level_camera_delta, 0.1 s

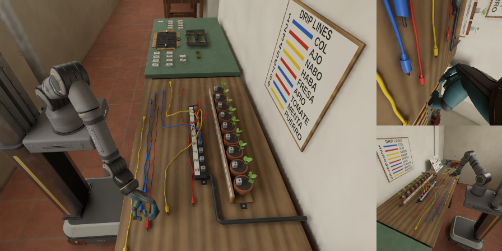R -150 745 292, -1 64 -77, 100 7 5, 12, tips 15 22 90, 14 57 91, 5 37 63. Base. Camera 1613, 0 70 71, 100 0 0

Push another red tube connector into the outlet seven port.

R498535505500500500501t499499500i500500500m500500500 B500500500
